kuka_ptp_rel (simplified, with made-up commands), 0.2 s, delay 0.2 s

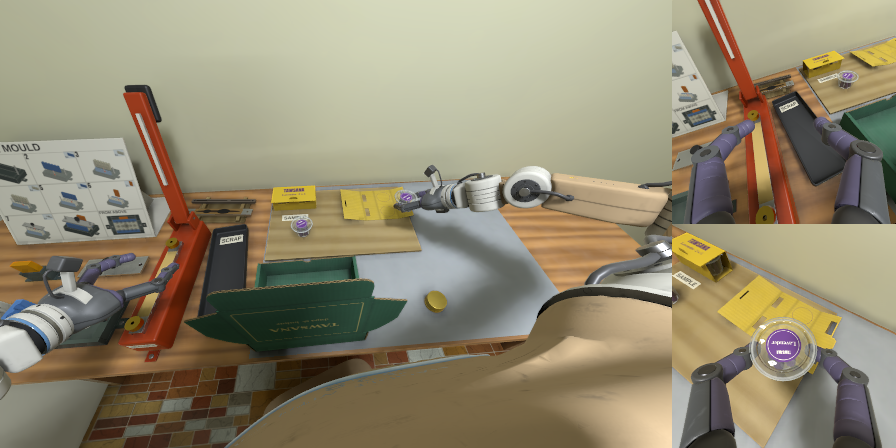R joints 16 78 -37 109 -23 -19 172, 463 -432 110, 72 15 -67, 21 -98 0, 50, tips 0 -35 146, 0 32 146. L joints 45 67 -61 136 -23 -41 167, 440 205 213, 76 -43 -49, -55 -82 -13, 70, tips 0 43 147, 0 -43 147. Torso joints 531. Base. Camera 89 -32 596, 59 -26 -76, -40 -91 0

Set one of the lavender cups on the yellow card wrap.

R: PTP_REL {A1 7.31, A2 -10.71, A3 2.30, A4 -11.09, A5 -5.20, A6 -5.28, A7 -4.29}
R: GRIP(35.0)
L: PTP_REL {A1 -0.03, A2 0.06, A3 0.00, A4 0.11, A5 0.05, A6 -0.06, A7 -0.01}
L: GRIP(69.7)
